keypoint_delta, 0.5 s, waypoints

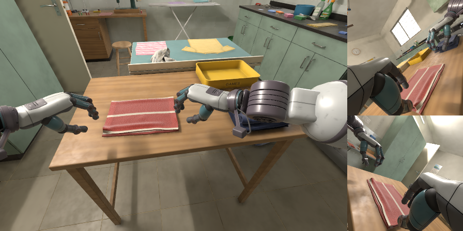R 40 357 409, -39 87 31, -68 -50 53, 30, tips 21 33 153, 30 83 154, 6 83 154. L -282 357 369, 30 86 40, -53 50 -68, 31, tips 22 -32 153, 30 -84 154, 6 -84 154. Base. Head -10 42. Camera 464, 0 67 74, 100 0 0

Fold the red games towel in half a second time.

R499501501504503497498498502t500500500i500502501m499499500 L500501500503497503499501497t500501499i500500499m500501499 B571505500 E500500
